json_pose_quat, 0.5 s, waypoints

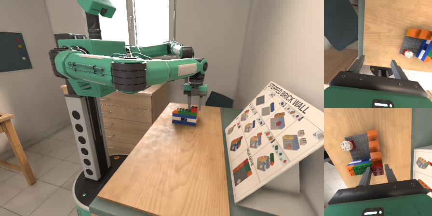R 628 -45 111, 0 0 -100, 100 -4 0, 41. L 537 191 160, 0 0 -100, -4 -100 0, 80. Base. Camera 690 -795 406, -28 89 -37, 96 30 -1
{"right": {"position": [0.628, -0.045, 0.111], "rotation": [0.001, 0.720, 0.694, 0.001], "gripper": 0.041}, "left": {"position": [0.537, 0.191, 0.160], "rotation": [0.001, 1.000, -0.020, 0.001], "gripper": 0.080}, "base": [0.000, 0.000, 0.000]}

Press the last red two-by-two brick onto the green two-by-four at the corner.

{"right": {"position": [0.626, -0.048, 0.137], "rotation": [0.000, 0.720, 0.694, 0.000], "gripper": 0.038}, "left": {"position": [0.537, 0.191, 0.159]}}
